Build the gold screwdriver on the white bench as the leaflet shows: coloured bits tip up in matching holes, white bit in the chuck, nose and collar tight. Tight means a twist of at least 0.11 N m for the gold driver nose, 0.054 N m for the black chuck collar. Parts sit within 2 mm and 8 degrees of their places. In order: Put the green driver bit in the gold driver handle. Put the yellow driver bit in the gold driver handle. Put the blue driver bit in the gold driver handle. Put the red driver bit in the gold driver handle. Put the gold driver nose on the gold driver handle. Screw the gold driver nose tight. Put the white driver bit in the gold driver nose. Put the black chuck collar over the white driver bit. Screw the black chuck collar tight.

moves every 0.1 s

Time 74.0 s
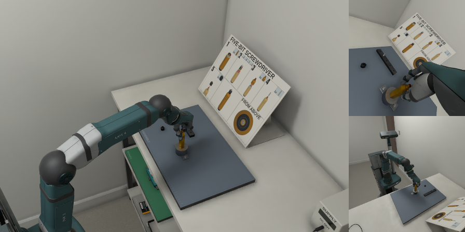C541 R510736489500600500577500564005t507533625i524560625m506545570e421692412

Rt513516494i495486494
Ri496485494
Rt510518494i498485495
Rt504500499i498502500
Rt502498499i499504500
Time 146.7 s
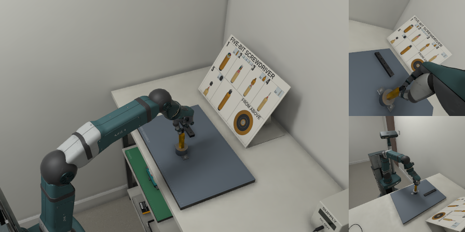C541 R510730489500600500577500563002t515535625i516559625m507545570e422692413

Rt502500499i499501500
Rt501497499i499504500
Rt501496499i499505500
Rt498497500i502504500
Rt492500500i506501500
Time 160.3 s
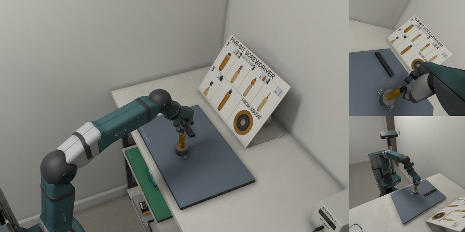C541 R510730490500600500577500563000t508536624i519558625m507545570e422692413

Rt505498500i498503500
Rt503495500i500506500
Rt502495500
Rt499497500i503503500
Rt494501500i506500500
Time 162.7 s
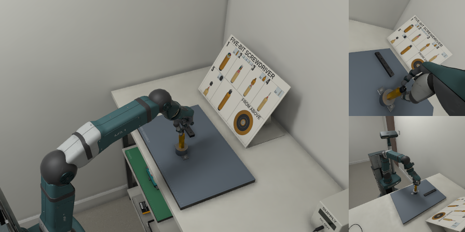C541 R510730489500600500577500563005t507534624i524562626m507545570e422692413

Rt496502500i504498500
Rt496503500i504497500
Rt499504500i502496500
Rt504507499i498493498
Rt509511499i495489497
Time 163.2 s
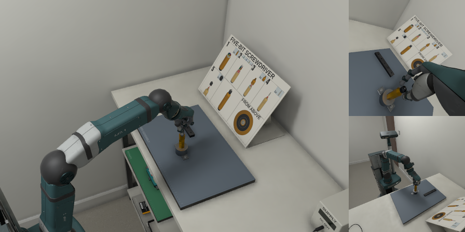C541 R510730489500600500577500563000t504538624i527557625m507545570e422692413

Rt510511498i494489496
Rt510507499i495492498
hold
Ri498492497
Ri498492497
hold
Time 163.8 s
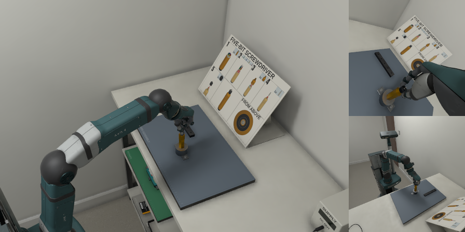C541 R510730489500600500577500563000t506539624i523557626m507545570e422692413

Rt510508498
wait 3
Rt506508498
Rt501502500i501499499
Rt497496500i503504499
Rt499495500
Rt503494500i499505500
Rt508495500i494505500
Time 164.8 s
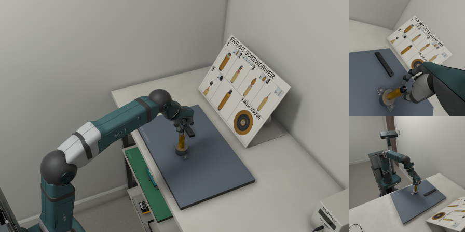C541 R510730489500600500577500563003t505534624i526561625m507545570e422692413

Rt510496500i491504500
Rt499500500i501500500
Rt500499500i499500500m500499502
Rt503498500i497500500m499499504
Rm499499504
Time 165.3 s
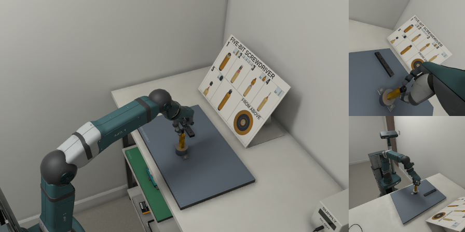C541 R510730489500600500577500563008t512531624i519564625m506544572e422692413

Rt503488500i496511500m500500503
R500498500t501488500i498512500
R500493500
R500484500
R498472499
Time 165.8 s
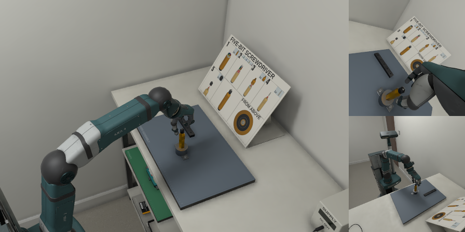C541 R510727489500600500577500563026t515519624i515576625m506544574e422692413

R494460495
R491454493
R492458492
R494470495
R496483497
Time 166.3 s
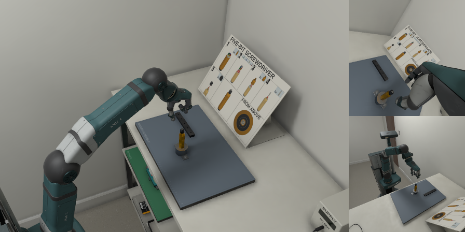C541 R506707486500600500577500563027t515518624i515576625m506544575e424692414

R498493499
R500498500
hold
hold
hold
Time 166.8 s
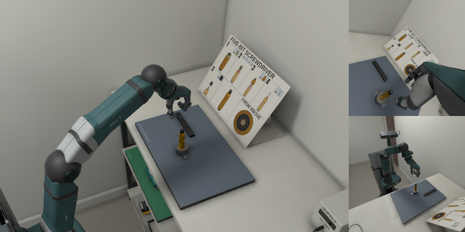C541 R506705486500600500577500563027t515518624i515576625m506544575e424693415

hold
hold
hold
hold
hold
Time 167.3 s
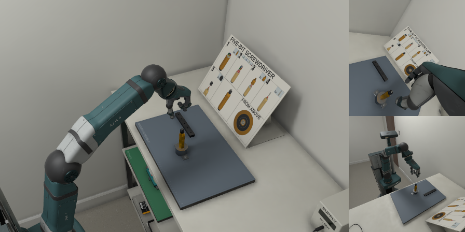C541 R506705486500600500577500563027t515518624i515576625m506544575e424693415

done
